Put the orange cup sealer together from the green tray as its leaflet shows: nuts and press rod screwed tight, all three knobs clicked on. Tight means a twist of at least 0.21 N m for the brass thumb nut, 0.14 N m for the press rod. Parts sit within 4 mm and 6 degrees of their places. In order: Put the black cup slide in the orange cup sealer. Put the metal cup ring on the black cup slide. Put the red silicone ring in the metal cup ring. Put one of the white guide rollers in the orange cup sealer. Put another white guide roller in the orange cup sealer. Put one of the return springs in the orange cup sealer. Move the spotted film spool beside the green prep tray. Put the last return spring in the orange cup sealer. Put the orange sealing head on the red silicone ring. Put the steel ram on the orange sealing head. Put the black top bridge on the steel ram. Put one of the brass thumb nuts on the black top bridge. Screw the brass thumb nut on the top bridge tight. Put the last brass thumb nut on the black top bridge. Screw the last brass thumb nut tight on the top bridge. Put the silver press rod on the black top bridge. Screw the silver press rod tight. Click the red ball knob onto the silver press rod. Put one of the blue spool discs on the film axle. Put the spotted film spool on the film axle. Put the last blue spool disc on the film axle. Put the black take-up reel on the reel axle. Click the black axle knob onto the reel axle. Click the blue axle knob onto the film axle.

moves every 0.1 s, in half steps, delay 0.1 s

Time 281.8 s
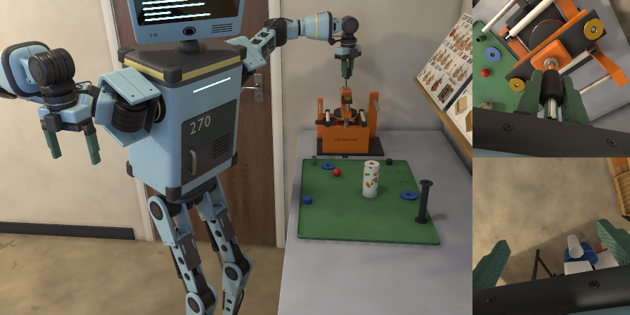C525 R399598474500600500591500459110e342558524 L613623712501600500590499544023e536571709

L503500496503540501500
L503500496501536502500
L503500496501536502500
L503500496501536502500
L503500496501536502500
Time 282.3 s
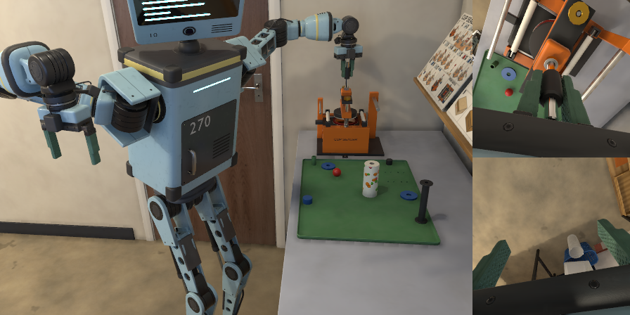C525 R399598474500600500591500459110e342558524 L613623712501600500600499508023e536572709

L502500495503536501500
L502500495501538502500
L503500496501534502500
L501500497500494500500
L501500497500480500500
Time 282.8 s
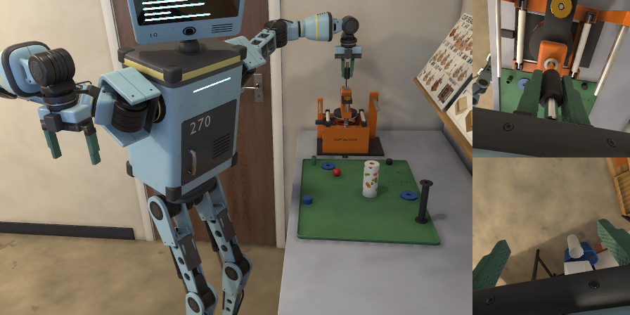C525 R399598474500600500591500459110e342558524 L613623712501600500598499482023e536573709

hold
L501500497
hold
L501498497500500500500
L501496497501514502500
L502494495503528501500
L502492495503522501500
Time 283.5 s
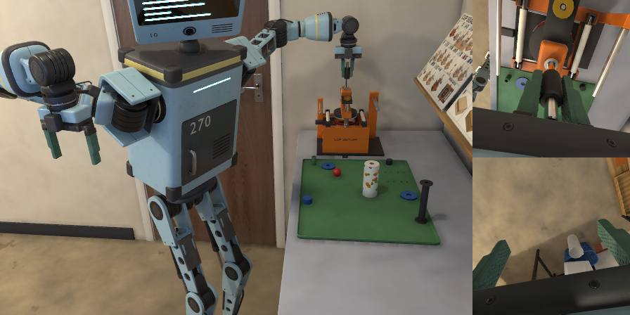C525 R399598474500600500591500459110e342558524 L613623712501600500598499479023e536573709

hold
hold
L501496497500500500511
L501496497500498500500
L500484500
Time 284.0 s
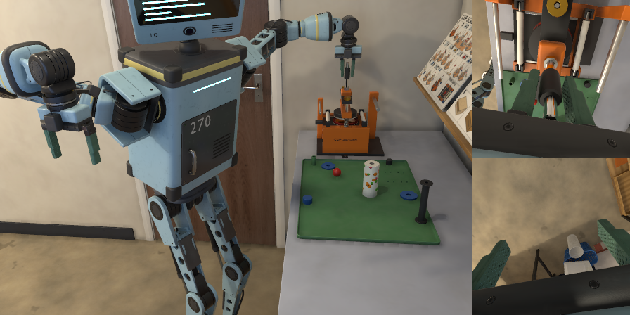C525 R399598474500600500591500459110e342558525 L613623712502600500596499473034e536573710

L499468503
L498450501
L499438498500498500514
L497440490
L494452480501496502500
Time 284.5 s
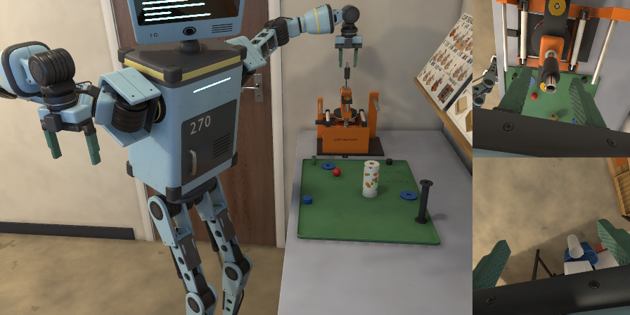C525 R399598474500600500591500459110e342558524 L613609711501600500597499474048e537571708

L489484458501488502500
L484522439500482500500
L477550426500474500500
L474566421500468500500
L475572418500466500500
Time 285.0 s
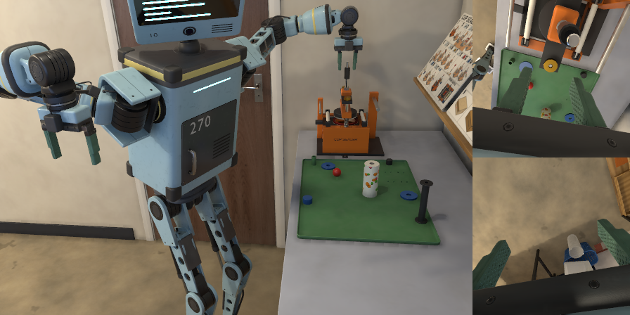C525 R399598474500600500591500459110e342558524 L608616695501600501600499494048e533570710

L475574418497468499500
L475574418497468499500
L476572420498466501500
L476574420498466501500
L476574420500466500500
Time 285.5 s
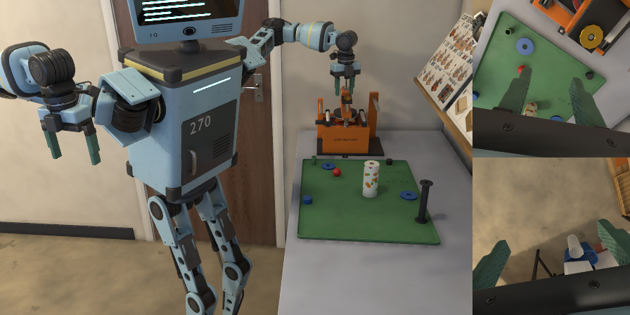C525 R399598474500600500591500459110e342558524 L602634674500600501598499522048e534571710

L475576423500466500500
L478578424500466500500
L478580428500468500500
L480584432498468501500
L481588438498466501500
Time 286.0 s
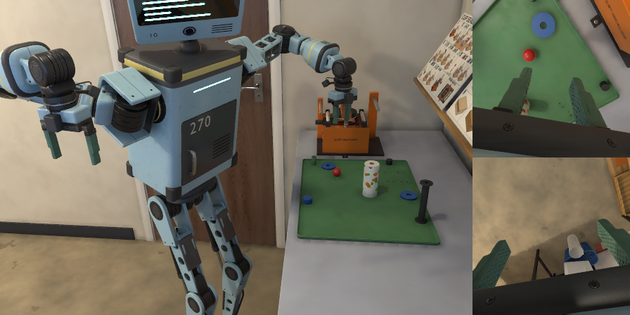C525 R399598474500600500591500459110e342558524 L595658652500600500584500554048e545581705

L484592443500466500500
L486598451499466498500
L488600459499468498500
L491596473500476500500
L494588485500484500500
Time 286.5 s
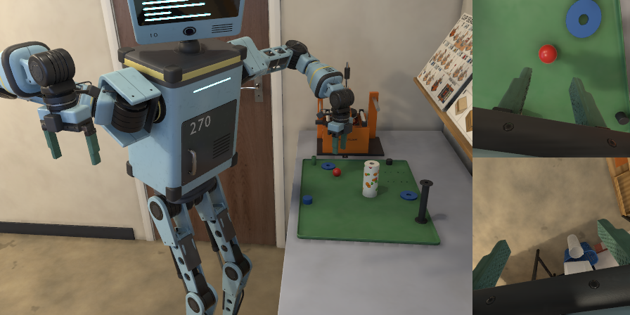C525 R399598474500600500591500459110e342558524 L592683640500600500567500575048e553594699

L496566493
L498542496
L500518500
hold
hold
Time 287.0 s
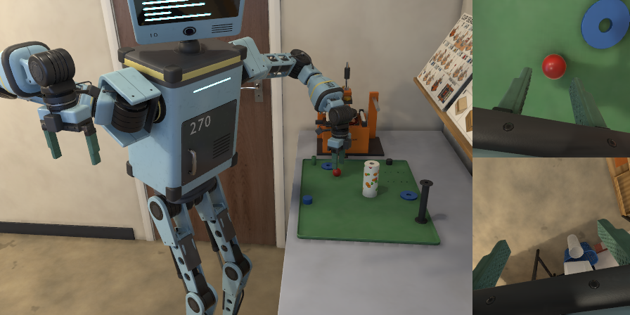C525 R399598474500600500591500459110e342558524 L591695639500600500563500578048e556603696

L500500500
L500502500
L499514503
L498526505
L498536505
L497540504
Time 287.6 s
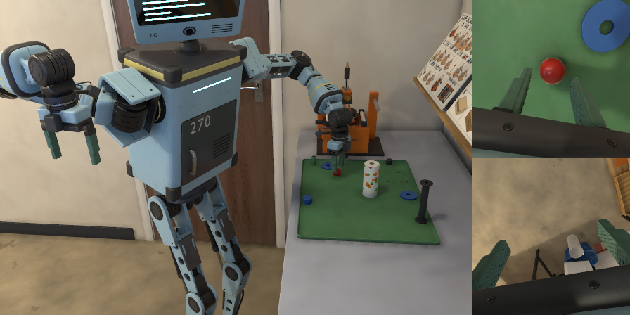C525 R399598474500600500591500459110e342558524 L591699639500600500563500578048e556604695

L498534501
L500522500
L500512500
hold
hold
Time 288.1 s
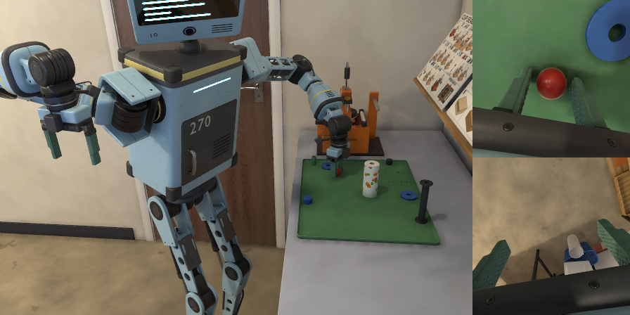C525 R399598474500600500591500459110e342558524 L591706640500600500563500578048e556608694

L500500500500502500474
hold
hold
hold
hold
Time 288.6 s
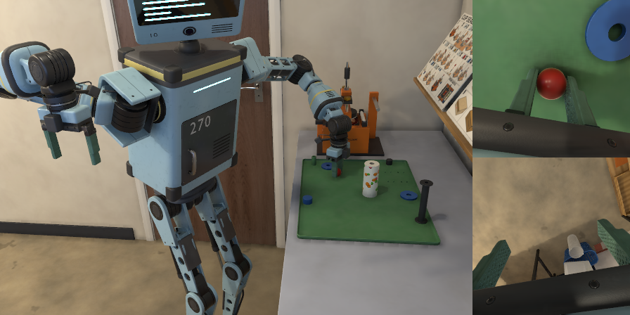C525 R399598474500600500591500459110e342558524 L591706640500600500564500577033e556608694

hold
L500484500
L500464500
L501436502
L502416504500498500500
L502402508500492500500
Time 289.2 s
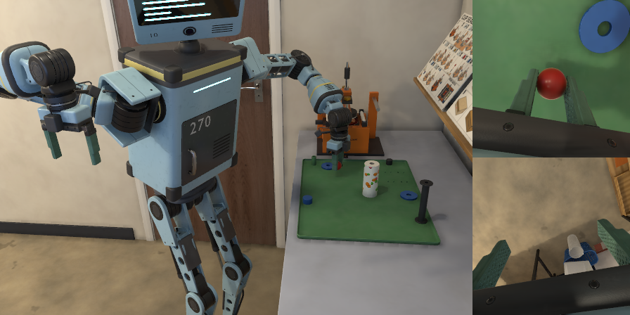C525 R399598474500600500591500459110e342558524 L591696640500600500563500577032e556603696

L504400516501488502500
L509400525501484502500
L511404535500482500500
L515406542500480500500e464444526
L515408546500480500500e461454525
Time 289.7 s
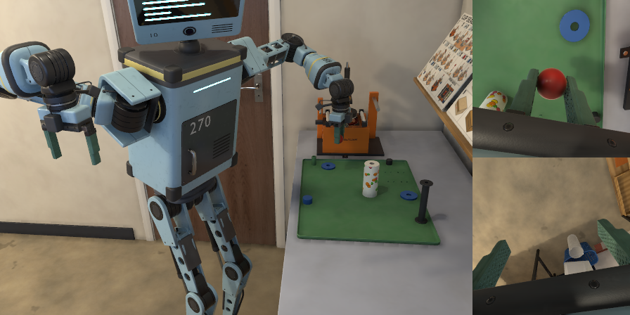C525 R399598474500600500591500459110e342558524 L593669647501600500552500585032e550587702

L518412552500480500500e463454520
L519414558500480500500e462458518
L518420560501482502500
L522418563500482500500
L521422566500480500500
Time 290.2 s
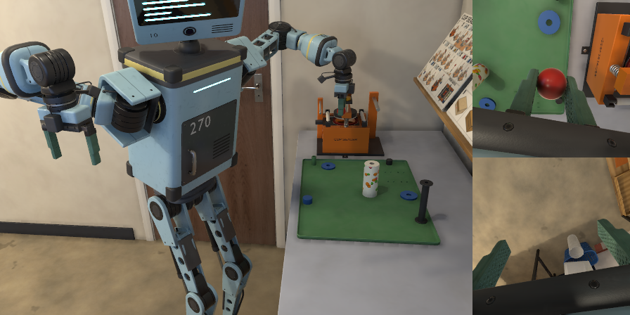C525 R399598474500600500591500459110e342558524 L598642663500600500534500594032e537573709

L522424568502480499500
L523426569502480499500
L523426569500482500500
L523426569500482500500
L523426569502480499500
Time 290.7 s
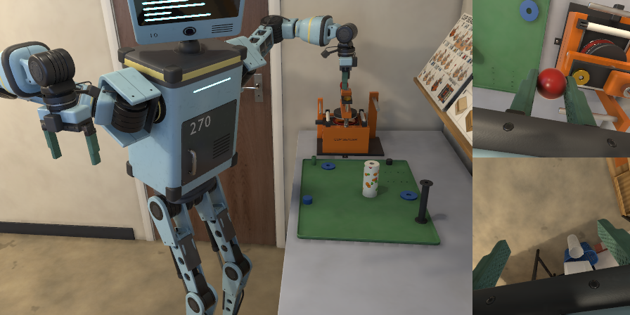C525 R399598474500600500591500459110e342558524 L604621682501600499516500599032e532568710

L524426571502480499500
L522426572500480500500
L523428569500480500500
L523432569503482501500e521480480
L520446564503484501500e524472476
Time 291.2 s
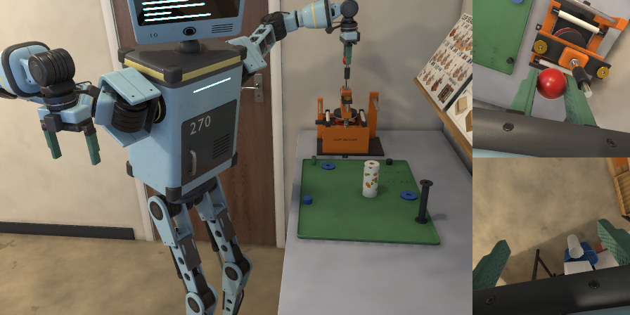C525 R399598474500600500591500459110e342558524 L610601702500600499498501600032e535564707

L518464556502488499500e519480481
L514498540501494497500
L509528527502496499500
L505538513
L502530504500500500500
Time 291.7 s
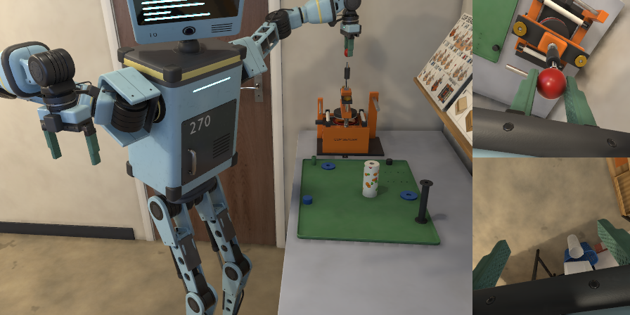C525 R399598474500600500591500459110e342558524 L613601712501600500491500600032e538564705

L500516500
hold
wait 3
L500502500
L498506501
L500508500
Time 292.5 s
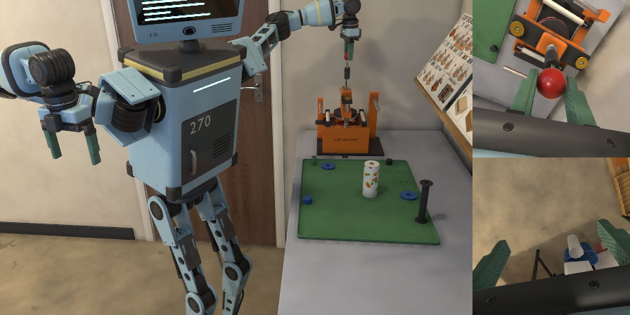C525 R399598474500600500591500459110e342558524 L613604712501600500491500600032e538565706

L500510500
L500512500
L500512500
L500512500
L500512500
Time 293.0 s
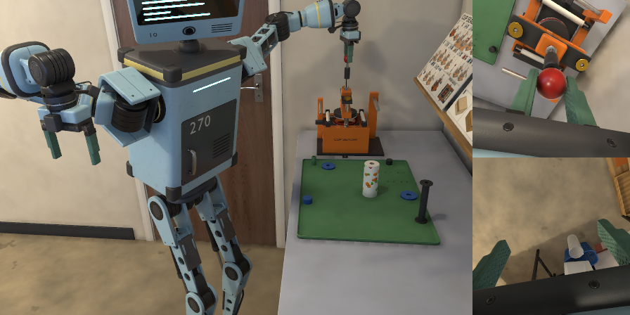C525 R399598474500600500591500459110e342558524 L613607712501600500491500600032e537566706

L500510500
L502510499
L502512499
L502516499
L502520499
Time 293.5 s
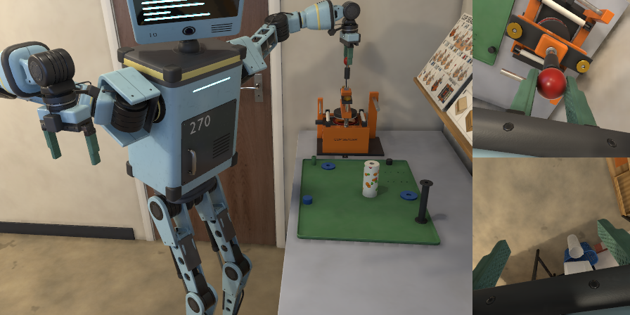C525 R399598474500600500591500459110e342558524 L613609712501600500491500600032e537567707

L502524499
L502528499
L503502501500500500500
L503502501499500503500
hold
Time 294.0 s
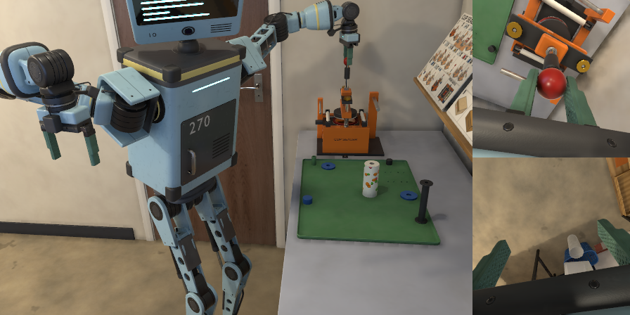C525 R399599474500600500591500459110e342558524 L613609712502600500491500600032e537567707

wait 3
L502500499
L502496499
hold
hold
L500500500
hold
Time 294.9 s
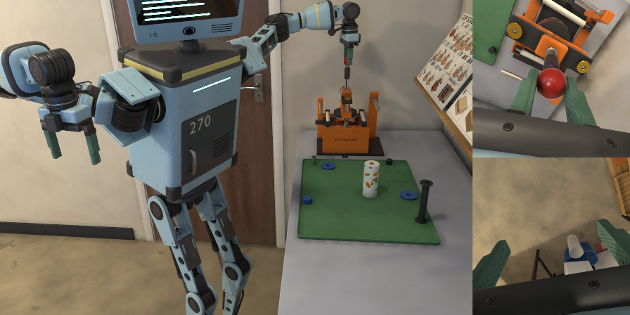C525 R399598474500600500591500459110e342558524 L613609712501600499491501600032e537567707

hold
hold
L502500499500500500512
hold
hold
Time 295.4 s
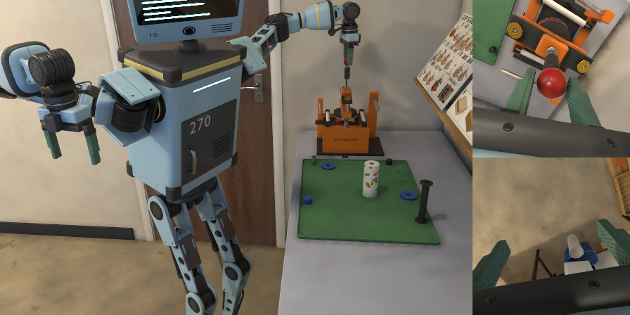C525 R399598474500600500591500459110e342558524 L613609712501600499491501600044e537567707

hold
L498498501
L500484500
L500466500500500500530
L500446500500498500500
L500430500500494500500
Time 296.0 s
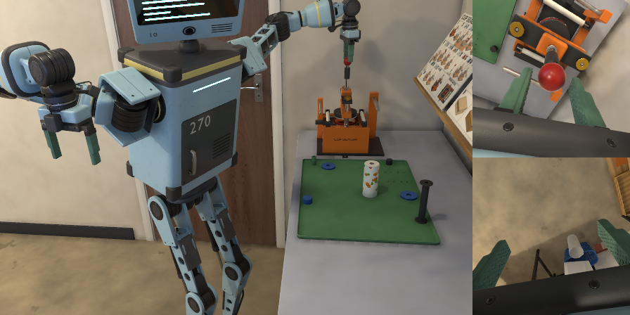C525 R399598474500600500591500459110e342558524 L613604712501600499491501600054e538566706

L498424496496486497500e506466481
L495428496493476495500e499452480
L493442495491474496500e490462485
L489464492491478496500e486480499
L485498490493480495500
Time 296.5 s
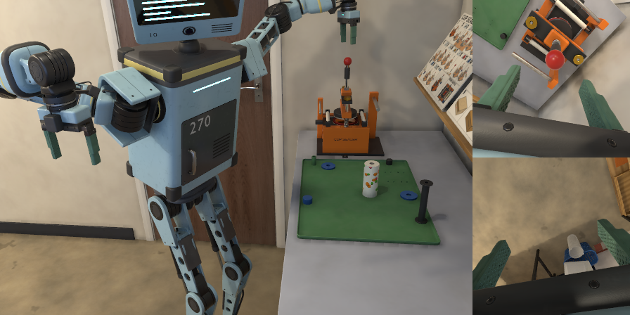C525 R399598474500600500591500459110e342558524 L612586711505600494474507596074e538557702

L483532489491476496500
L480554488489472497500
L479564486486470496500
L476566485485468497500
L472566485486466499500
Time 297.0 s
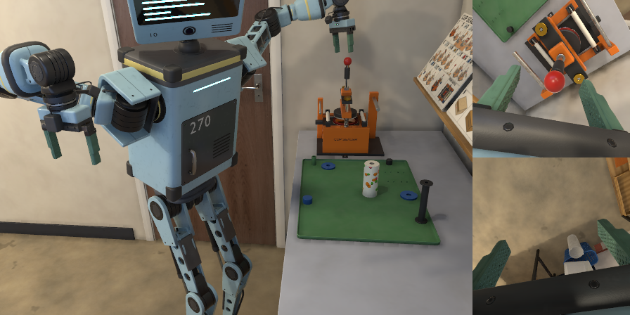C525 R399598474500600500591500459110e342558524 L607597707511598486451518585074e528562710

L470566486484466499500
L468564490484466499500
L466562491484468499500
L463560490482468500500
L460558489482468500500
